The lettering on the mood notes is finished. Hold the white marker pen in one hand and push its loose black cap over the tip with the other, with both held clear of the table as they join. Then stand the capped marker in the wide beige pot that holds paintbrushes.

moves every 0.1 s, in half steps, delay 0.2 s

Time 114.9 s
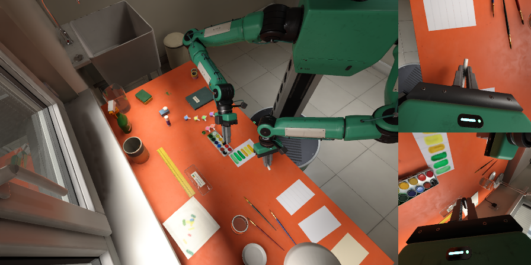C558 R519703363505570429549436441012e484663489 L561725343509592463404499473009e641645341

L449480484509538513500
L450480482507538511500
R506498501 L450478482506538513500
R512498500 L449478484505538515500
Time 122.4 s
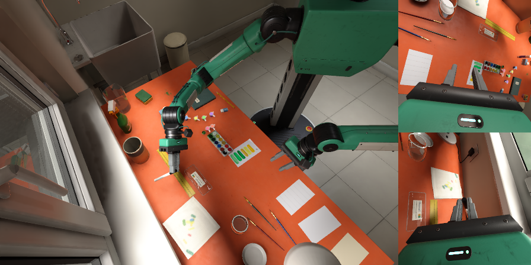C558 R461686323496553416442430458012e492689452 L561690329447585496440466572038e683635327

R420468549490524470500
R427468563491522469500
R431470572490522468500
R435470577489522469500
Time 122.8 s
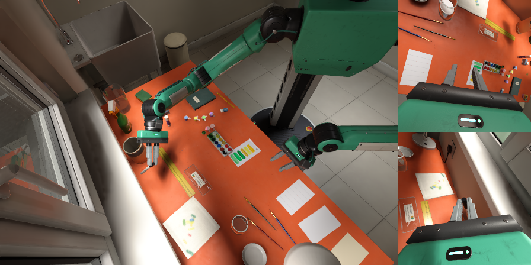C558 R441679330493548413421444475012e491687451 L561690329447585496440466572038e683635327

R434472582490520468500e496492526
R437472578489520469500
R441474572490518470500
R451478559492514476500
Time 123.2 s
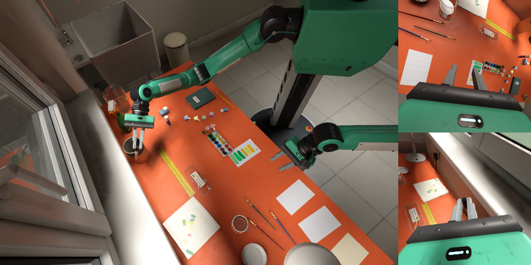C558 R426673346491544410407463492012e490687456 L561690329447585496440466572038e683635327

R465482544495510482500
R478488531496508488500
R488490519497506493500
R493492512
